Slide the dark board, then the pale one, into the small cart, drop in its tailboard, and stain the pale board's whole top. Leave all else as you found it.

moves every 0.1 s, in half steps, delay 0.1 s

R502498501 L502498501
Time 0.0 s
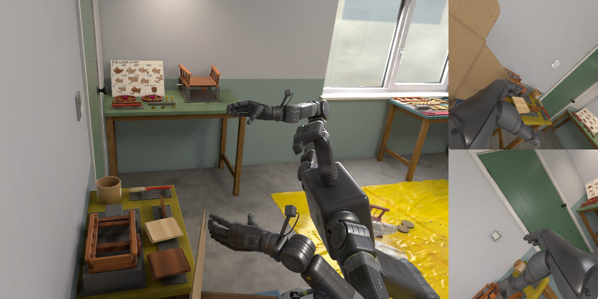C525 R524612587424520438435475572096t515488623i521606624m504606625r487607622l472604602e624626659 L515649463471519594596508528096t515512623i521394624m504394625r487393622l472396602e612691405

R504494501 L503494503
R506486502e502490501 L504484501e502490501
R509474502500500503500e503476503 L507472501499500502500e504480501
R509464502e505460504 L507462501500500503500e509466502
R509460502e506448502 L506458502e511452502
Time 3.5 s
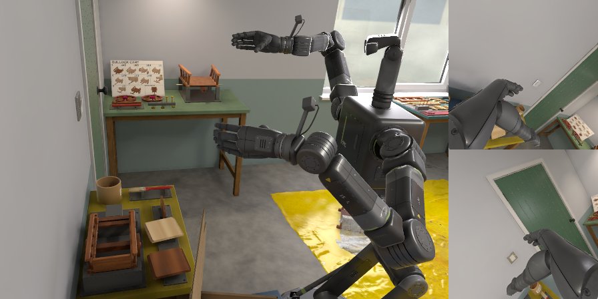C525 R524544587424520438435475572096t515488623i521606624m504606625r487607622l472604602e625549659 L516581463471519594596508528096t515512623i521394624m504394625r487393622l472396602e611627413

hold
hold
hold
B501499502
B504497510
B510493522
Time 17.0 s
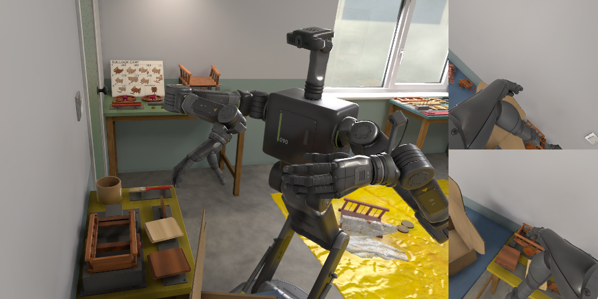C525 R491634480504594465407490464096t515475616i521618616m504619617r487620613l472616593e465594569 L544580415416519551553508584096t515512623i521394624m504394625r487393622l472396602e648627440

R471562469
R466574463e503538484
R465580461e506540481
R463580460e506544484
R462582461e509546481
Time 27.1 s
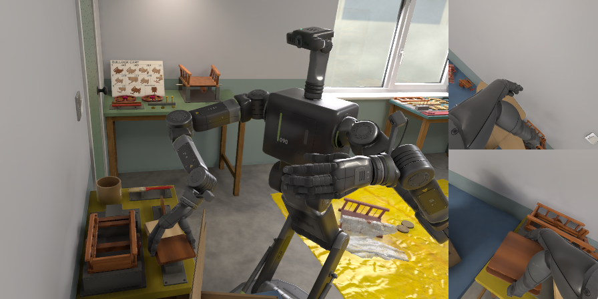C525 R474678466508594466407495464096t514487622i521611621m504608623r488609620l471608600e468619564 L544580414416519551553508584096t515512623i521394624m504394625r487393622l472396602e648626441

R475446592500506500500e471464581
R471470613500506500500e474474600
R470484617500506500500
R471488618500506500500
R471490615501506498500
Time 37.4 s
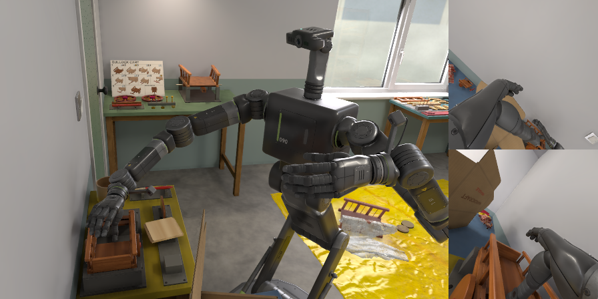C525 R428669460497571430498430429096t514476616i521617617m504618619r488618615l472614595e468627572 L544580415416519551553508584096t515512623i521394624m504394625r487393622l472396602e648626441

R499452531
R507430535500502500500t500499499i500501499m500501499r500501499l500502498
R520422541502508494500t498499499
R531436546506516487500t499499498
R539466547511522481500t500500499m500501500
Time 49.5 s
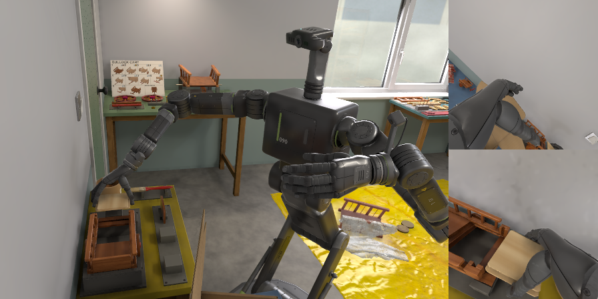C525 R415678518505594465403495475096t515486621i521610622m504608622r488608621l472606601e463613613 L544580415416519551553508584096t515512623i521394624m504394625r487393622l472396602e648626441

hold
hold
hold
R502506501506500502500
R502512501510498506500
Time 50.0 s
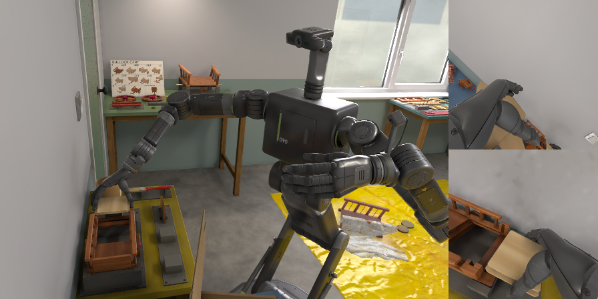C525 R415680517504594465403495475096t515486621i521610622m504608622r488608621l472607601e464614612 L544580415416519551553508584096t515512623i521394624m504394625r487393622l472396602e648626441

R503518503512498508500
R504518501510498506500
R504516495t497509501i500486504l501497502
R505512488
R506506484
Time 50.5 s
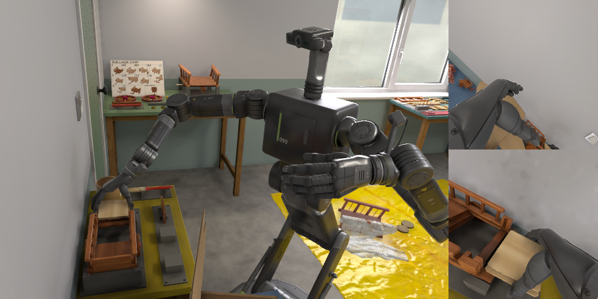C525 R415685517500596473404493473096t515486621i521610622m504608622r488608621l472607601e463616609 L544580415416519551553508584096t515512623i521394624m504394625r487393622l472396602e648626441

R506500481
R507500480
R506500481
R503500487
R501500496
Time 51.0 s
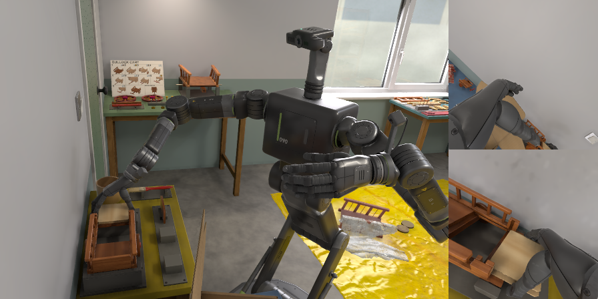C525 R417686513500596473404493473096t515487621i521610622m504608622r488608621l472606601e463617605 L544580415416519551553508584096t515512623i521394624m504394625r487393622l472396602e648626441

Rt497508502i500488504r499496501l502497502
hold
Ri500486504
R502498501500500500500
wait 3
Rt499506501i500492502r500499501l501499501
R500500500t500501500i500499500r500499500l501500500
Rt500499500i500501500m500501500r500501500l500501500
Rt499498499i500502499m500502499r500501500
Rt499498499i500502499m500503498r500502500
Rt499498498i500503498m500504497r500502499l501501499
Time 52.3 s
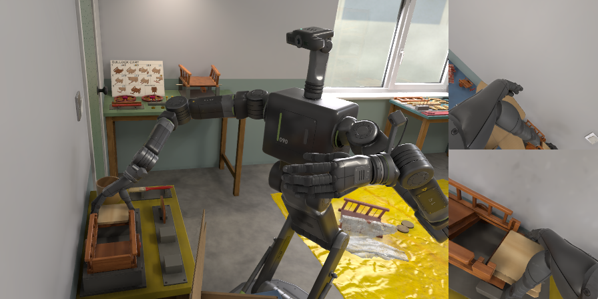C525 R417686512500596473404493473096t516483620i520611621m504608622r487609621l472607601e463617604 L544580415416519551553508584096t515512623i521394624m504394625r487393622l472396602e648626441

Rt502494497i501506496m500506497r500507496l501507495
Rt499494496i501507495m500506498r500508495l501509493
Rt498496497i501507495r500507495l500507495
Rt498499499i501505497m500503500l499504496
Ri500501500m500502500l499501499
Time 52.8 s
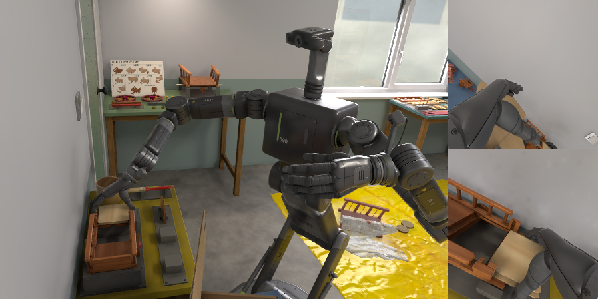C525 R417686512500596473404493473096t515476616i521618616m504616619r487617616l473614595e463618604 L544580415416519551553508584096t515512623i521394624m504394625r487393622l472396602e648626441

Ri500498502
Rt501500500r501500500
hold
hold
R503480503
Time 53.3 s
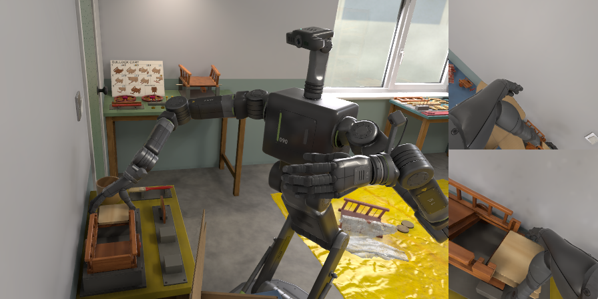C525 R417686512500596473404493473096t515476616i521618617m504618619r488618615l472615594e463617604 L544580415416519551553508584096t515512623i521394624m504394625r487393622l472396602e648626441

R503462505500498500500
R505444510496492505500
R504442517495484509500
R504452517491476513500
R503468518489472519500
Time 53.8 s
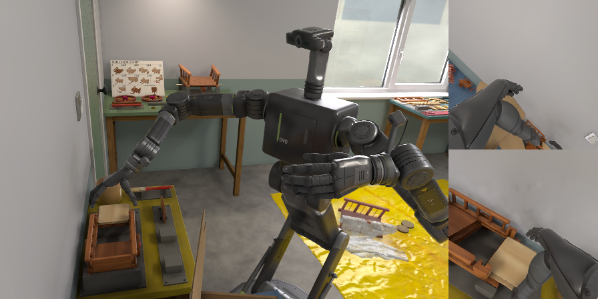C525 R417675514498596470407488466096t515476616i521618617m504618619r488618615l472615594e463614610 L544580415416519551553508584096t515512623i521394624m504394625r487393622l472396602e648626441

R505478518487468521500
R507480519487468518500
R508478521487468518500
R510480522487468518500
R508480521487468521500
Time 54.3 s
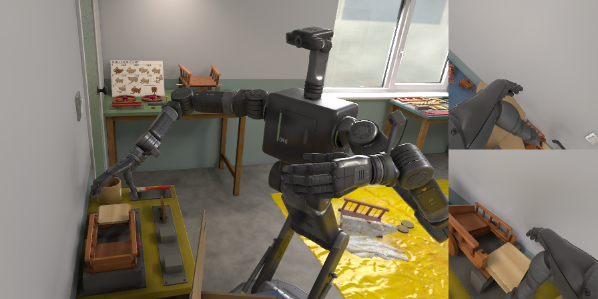C525 R418669518492591459423468445096t515476616i521618617m504618619r488618615l472615594e466613622 L544580415416519551553508584096t515512623i521394624m504394625r487393622l472396602e648626441

R505482518487468521500
R501486511486468519500
R496488505487468518500
R491490498489468519500
R490492494487468521500
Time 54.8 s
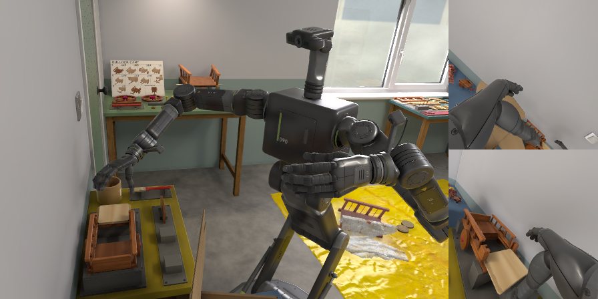C525 R418666520491584446448450431096t515476616i521618617m504618619r488618615l472615594e468610628 L544580415416519551553508584096t515512623i521394624m504394625r487393622l472396602e648626441

R488496492486468519500
R490496494487466518500
R490496494489466519500
R490498494489468519500
R490502496487470518500
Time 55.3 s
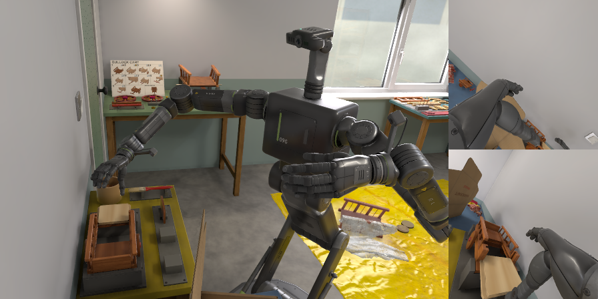C525 R415665518494576435479435426096t515476616i521618617m504618619r488618615l472615594e465610621 L544580415416519551553508584096t515512623i521394624m504394625r487393622l472396602e648626441

R493502496488474516500
R498518490494482510500
R505528483496492505500
R507524474
R511510467
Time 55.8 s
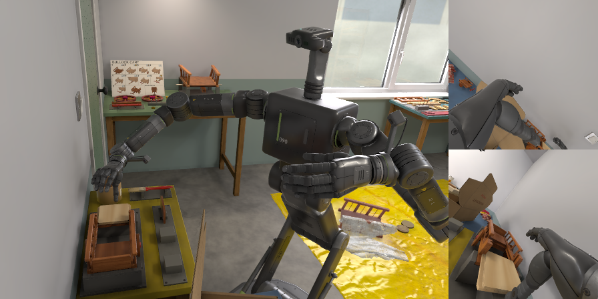C525 R414669515498571429498429429096t515476616i521618617m504618619r488618615l472615594e463615611 L544580415416519551553508584096t515512623i521394624m504394625r487393622l472396602e648626441

R511500460
R514496451
R518496434
R520496419
R522498421
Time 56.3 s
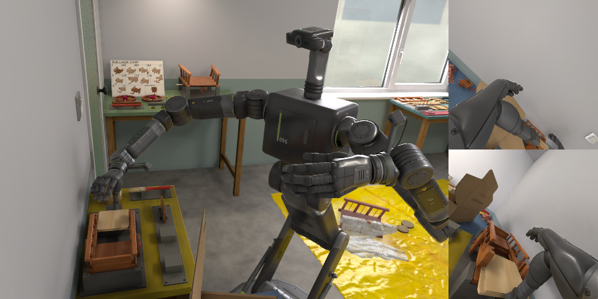C525 R418669501498571429497429429096t515476616i521618617m504618619r488618615l472615594e463618604 L544580415416519551553508584096t515512623i521394624m504394625r487393622l472396602e648626441

R519498429
R515498449
R511498467
R507496480
R506496481
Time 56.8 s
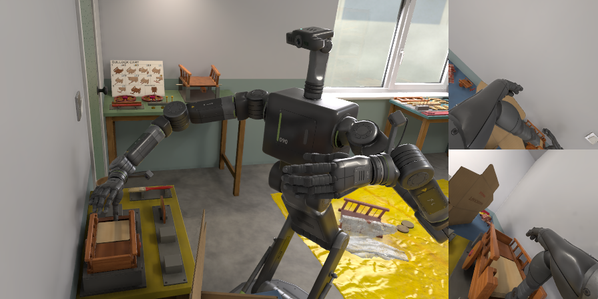C525 R421670487498571429497429429096t515476616i521618617m504618619r488618615l472615594e462620593 L544580415416519551553508584096t515512623i521394624m504394625r487393622l472396602e648626441

hold
hold
R504498495
Rt501501501
hold
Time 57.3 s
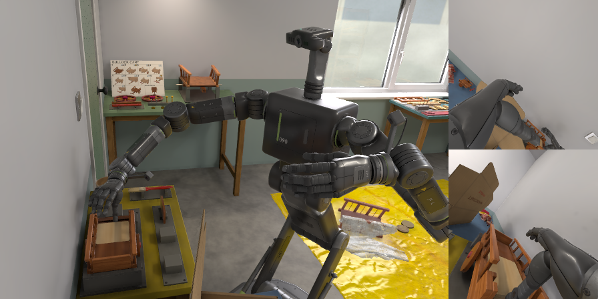C525 R421670486498571430497430429096t515475616i521618617m504618619r488618615l472615594e462620592 L544580415416519551553508584096t515512623i521394624m504394625r487393622l472396602e648626441

R503494503t501502501
R499492513500500500500
R500478521
R500458527
R505440528
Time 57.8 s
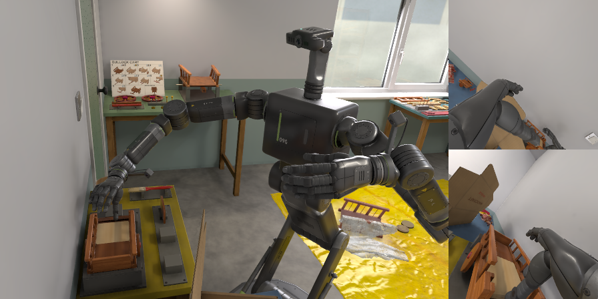C525 R421667488498572430497430428096t516477617i521618617m504618619r488618615l472615594e462618594 L544581414416519551553508584096t515512623i521394624m504394625r487393622l472396602e648626441

R508432528t499499500
R509438524
R505452518
R504470511
hold
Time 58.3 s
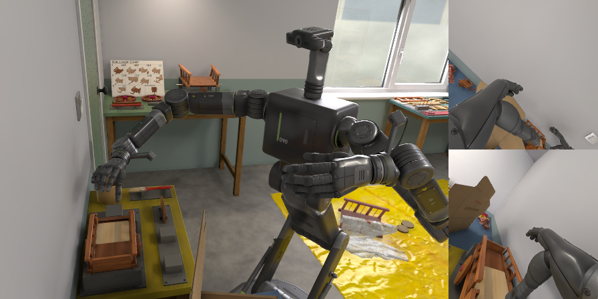C525 R422653493497571430497430429096t515476617i521618617m504618619r488618615l472615594e462610604 L544580415416519551553508584096t515512623i521394624m504394625r487393622l472396602e648626441

hold
hold
Rt500501500i500499501
Rt500503502i501497503m501499501r499491503l500499501
Rt500507504i502493505m501495503r499458502l501482510
Rt503509505i502490505m502491505r501429477l505443507
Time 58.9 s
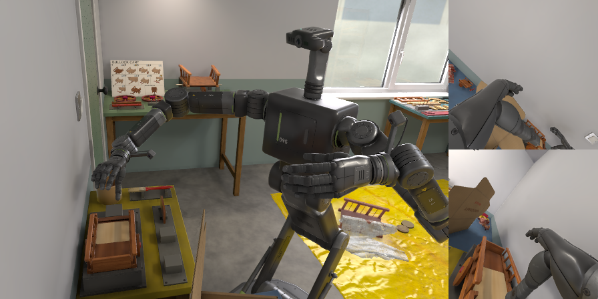C525 R423652494498571430497430429096t515478618i522616619m504617619r487612617l472614595e462609605 L544580415416519551553508584096t515512623i521394624m504394625r487393622l472396602e648626441

Rt502509504i502491504m502490505r503438456l507428479
Rt500506503r502466453l506447456
Rr501491476l503481460
Ri500499501m500499501r501499492l501498484
Rr500500498
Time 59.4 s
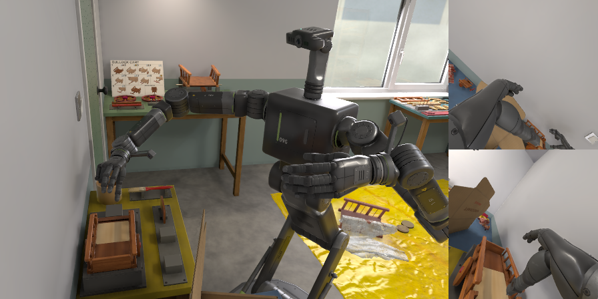C525 R422652494498571430497430429096t515488623i524606624m507606625r490540570l479539563e462609605 L544580415416519551553508584096t515512623i521394624m504394625r487393622l472396602e648626441

Rr500500498l500500498
Rt500503501i500493501m500496500r500500496
R506498505503506500500t500508501i500488501m500491500r500500497
R512498511508512499500t500511501i500488500m500488500l500500499
R518498519514518499500t500512500i500488500m500488500
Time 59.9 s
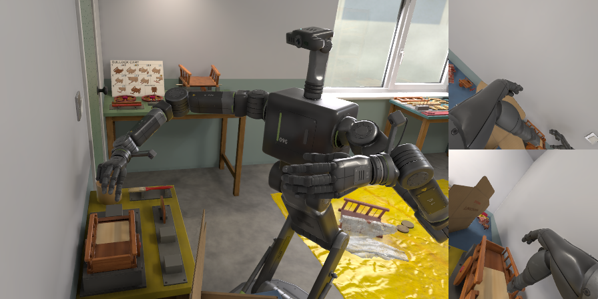C525 R423653494496572431495431428089t515493624i524596625m506600625r490540566l479539560e462609605 L544580415416519551553508584096t515512623i521394624m504394625r487393622l472396602e648626441

R523498523517524499500t500511500i500488500m500488500
R527502527520528499500t500512500i500487500m500488500
R529502528521530497500t500514500i500488500m500488500
R529502528522532496500t500512500i500488500m500488500
R527502527524532497500t500511500i500495500m500488500
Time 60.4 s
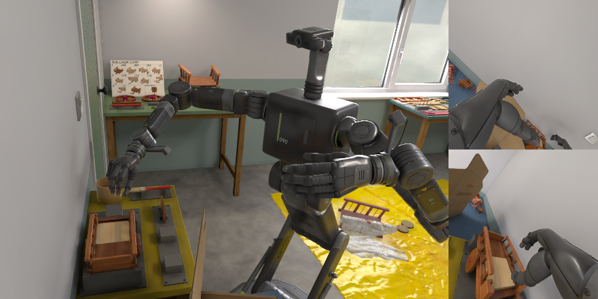C525 R428653501483583446477444421051t515513624i524577625m506581625r490540566l478539560e464604616 L544580415416519551553508584096t515512623i521394624m504394625r487393622l472396602e648626441

R529502525523532498500t500509500i500495500m500495500
R526502525523530498500t500502500i500497500m500495500
R527502527523530498500t500503500m500497500
R526502525524532497500t500501500m500498500
R526504525524532497500t500509498i500496499m500496498r500500498l501500498
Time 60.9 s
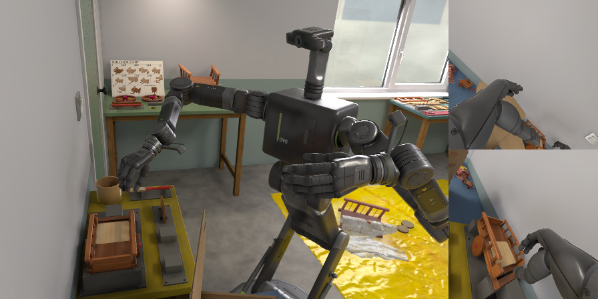C525 R435655508473591470454460421033t515521624i524570625m506570625r490540566l478539560e464601618 L544580415416519551553508584096t515512623i521394624m504394625r487393622l472396602e648626441

R526504525523532498500t500502500i500499500m500499500r500500499l500500499
R524504527523532498500t500507499i500496499m500496499r500500499l500500499
R524504527524532497500t500498501i500502501m500501501r500500501l500500501
R524502527524530497500
R526504525523530498500
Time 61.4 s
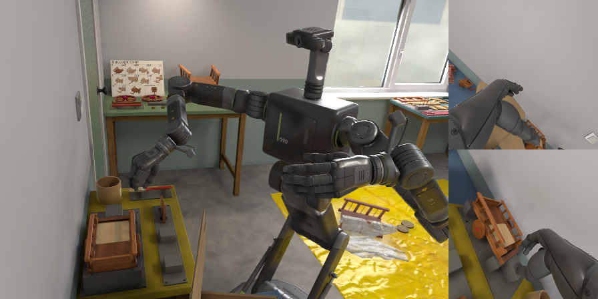C525 R441656515471596497432477431026t515527624i524568625m506568625r490540566l478539559e463598612 L544580415416519551553508584096t515512623i521394624m504394625r487393622l472396602e648626441

R524506527523532498500t500498500
R524510527524532497500
R526516528524532497500e494490449
R526524531523532498500e496492446
R528534532523532498500
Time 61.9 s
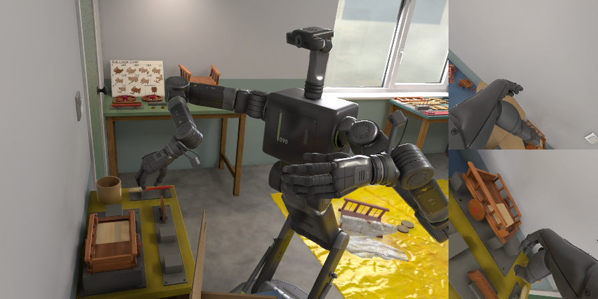C525 R447659523475594523415490449030t515524624i524570626m506569625r490540566l479539560e461596601 L544580415416519551553508584096t515512623i521394624m504394625r487393622l472396602e648626441

R529544533523530498500
R528548532521528497500
R525548532518526497500
R519538524515522498500
R514524517511514499500
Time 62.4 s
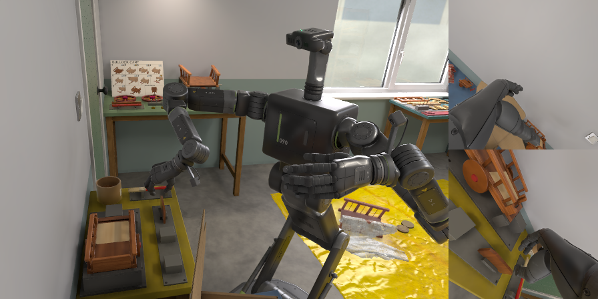C525 R454671532485588545404499471030t515524624i524570626m506569625r490540566l479539560e461600589 L544580414416519551553508584096t515512623i521394624m504394625r487393622l472396602e648627440

R508510509
hold
hold
R500502503
R500516503498502499500
R499532504
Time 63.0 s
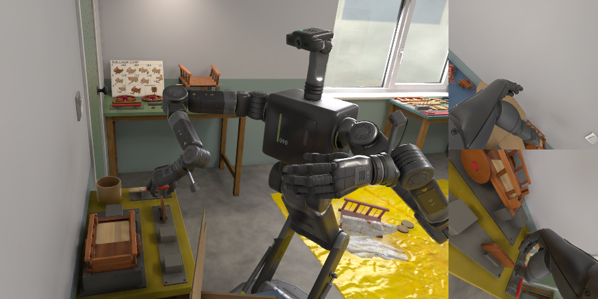C525 R456673533487586549403500475030t515524624i524570626m506569625r490540566l479539560e461602586 L544580415416519551553508584096t515512623i521394624m504394625r487393622l472396602e648627440

R499542504
R500544503t500503500i500496499m500497500
R500542503t500505500i500493499m500495500e502514489
R500534503i500494500m500495500e503512487
R500518503t500504500i500496500m500495500
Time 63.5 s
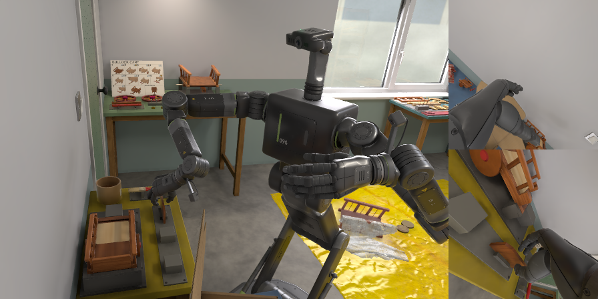C525 R456683533488587549403500476025t515526624i524566625m506567625r490540566l479539560e461607584 L544580415416519551553508584096t515512623i521394624m504394625r487393622l472396602e648627440

R503508503500500500500t500504500i500496500m500495500
Rt500504500i500495500m500495500
Rt500504500i500495500m500495500
Rt500504500i500495500m500495500
Rt500504500i500495500m500495500
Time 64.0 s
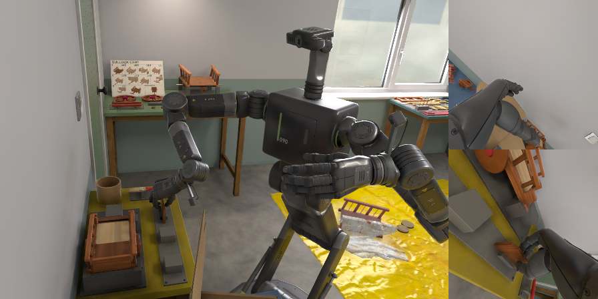C525 R456686534488587549403500476011t515532624i524559625m506559625r490540566l479539560e462608583 L544580414416519551553508584096t515512623i521394624m504394625r487393622l472396602e648626441

Rt500504500i500495500m500495500
Rt499504500i500495500m500495500
Rt500505499i499498499m500498499
R500498503t501512496i498496498m499496497r500500498l500500498
Rt502519492i498493496m499493495r500500497l501500497
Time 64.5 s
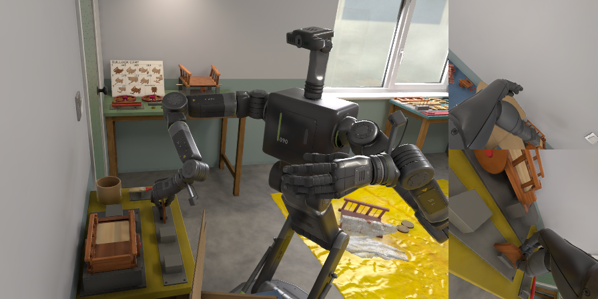C525 R456686533488587549403500476004t515535625i524554626m507554626r490540566l479539560e462608583 L544580414416519551553508584096t515512623i521394624m504394625r487393622l472396602e648626441

Ri498492496
Rt502518493i498490496m500490495r500500497l501501497
Rr500500497
Rl501500498
R500494503m498491496r500500497l500500498
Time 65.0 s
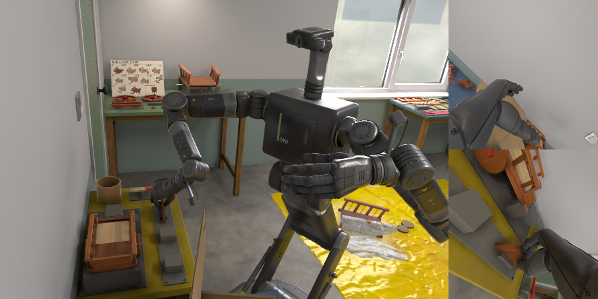C525 R456686533488587549403500476001t515537624i523554625m507554625r490540562l479540556e462608583 L544580414416519551553508584096t515512623i521394624m504394625r487393622l472396602e648626441

R500480503
R499464502500498500500r500501497l500500498
R496454499500490500500
R493452496499480502500r500501498l500501498
R490450494497470500500
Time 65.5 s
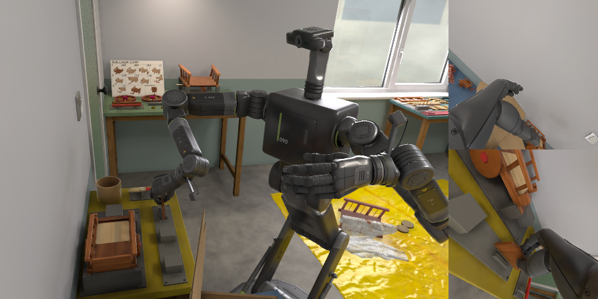C525 R455680533487587548404500473001t515537624i523554625m506554625r490540558l479540553e461605585 L544580414416519551553508584096t515512623i521394624m504394625r487393622l472396602e648626441

R487446491496464502500
R484446488496460502500r499501499l500501499
R482450487497460503500e502466544
R478458483497460503500e503470542
R472464478496460502500r500502499
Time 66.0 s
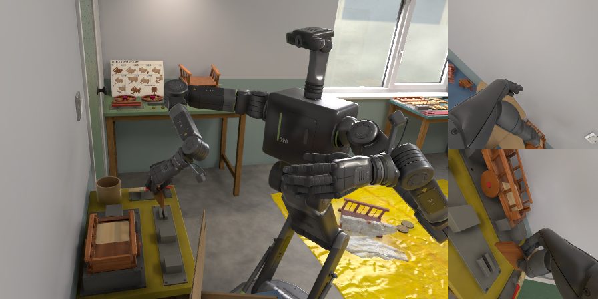C525 R451667530472587540417498445001t515537624i523554625m506554625r490541556l478541551e461597595 L544580415416519551553508584096t515512623i521394624m504394625r487393622l472396602e648626441

R464474474497462500500
R460478470496462502500
R457484467496460502500
R458484466496460502500
R457484467496460502500e504492517
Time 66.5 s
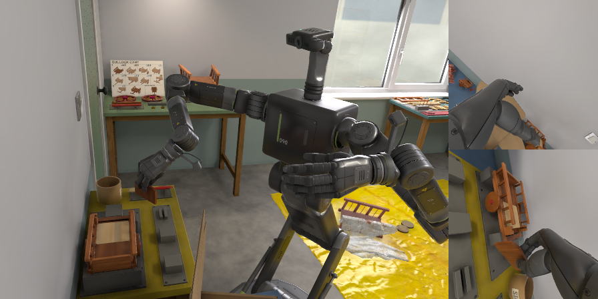C525 R442661521459588525441495420001t515537624i523554625m506554625r490543556l478542551e462594603 L544580415416519551553508584096t515512623i521394624m504394625r487393622l472396602e648627440

R457484467496460502500
R457484467496460502500
R460488467496460502500
R458490463496460502500
R459496462496460502500
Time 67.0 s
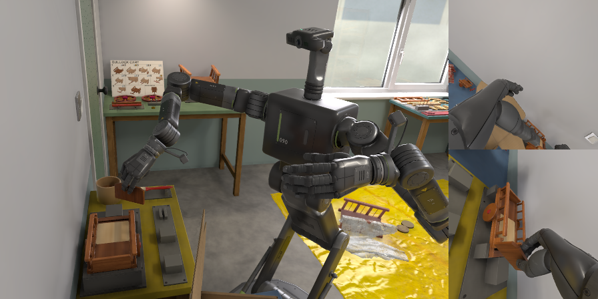C525 R430658512452588507472493404001t515537624i523554625m506554625r490543556l478542551e462593607 L544580415416519551553508584096t515512623i521394624m504394625r487393622l472396602e648627440

R463504457496462502500
R467510458497466503500e497486460
R476510466497474503500e498490463
R484504476497482503500e497502473
R494502489
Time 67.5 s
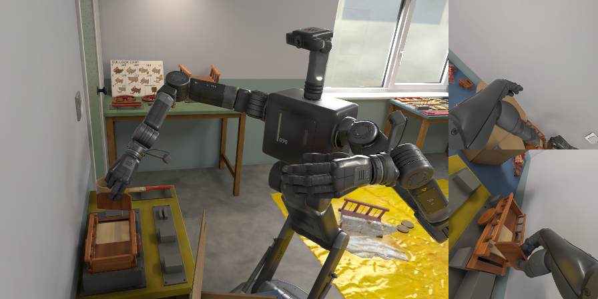C525 R421659500451587491502490400001t515537624i523554625m506554625r490543556l478542551e462591599 L544580415416519551553508584096t515512623i521394624m504394625r487393622l472396602e648627440

hold
Rt501518494
hold
hold
R500500503500496500500
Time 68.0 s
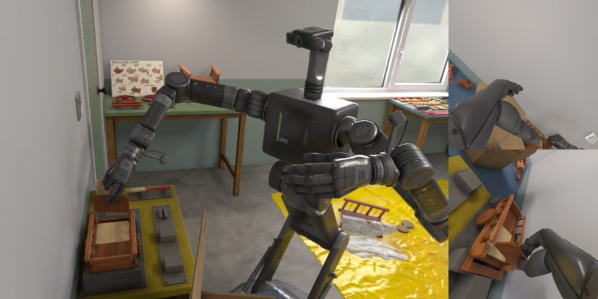C525 R420660499451586488506490401001t515537624i523554625m506554625r490543556l478542551e461592598 L544580415416519551553508584096t515512623i521394624m504394625r487393622l472396602e648626441

R502500504503490500500
R502500504506482502500e499510502
R503500503507474504500
R503502503507474504500
R502498501506478502500
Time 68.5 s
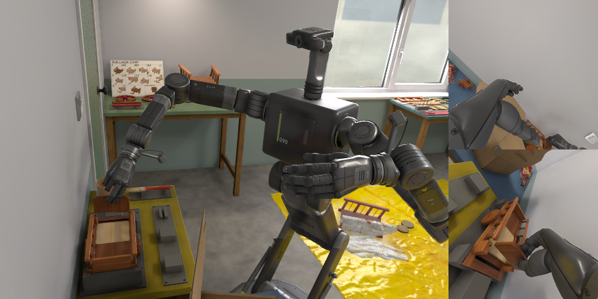C525 R421661499452586486517493402001t515537624i523554625m506554625r490543556l478542551e461593598 L544580415416519551553508584096t515512623i521394624m504394625r487393622l472396602e648627440

R502498501503486503500
hold
R502498501500498500500
hold
hold
